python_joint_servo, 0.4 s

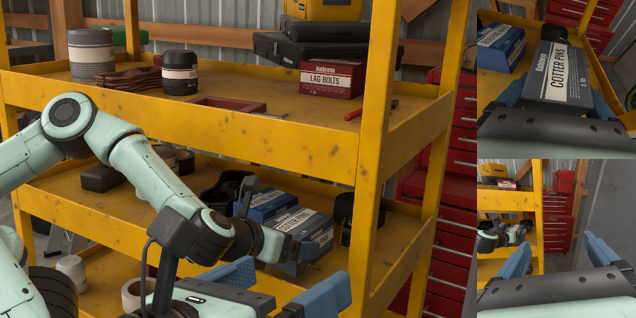R joints 35 -38 -67 126 64 83 40, 4 -475 255, 99 -13 -7, -11 -96 24, 94. L joints -43 61 30 89 59 -78 118, 369 -281 73, 91 -11 -39, -11 -99 3, 89. Torso joints 254. Camera -340 -656 504, 78 53 -33, 57 -82 1
right.servo_j([0.609, -0.666, -1.173, 2.200, 1.111, 1.448, 0.704])
right.gripper.move(0.094)
left.servo_j([-0.746, 1.056, 0.517, 1.560, 1.037, -1.370, 2.054])
left.gripper.move(0.089)
torso.move(0.254)

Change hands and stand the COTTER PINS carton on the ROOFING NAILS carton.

right.servo_j([0.459, -0.621, -1.215, 2.217, 1.044, 1.501, 0.650])
left.servo_j([-0.659, 0.847, 0.578, 1.848, 0.933, -1.188, 2.045])
left.gripper.move(0.079)
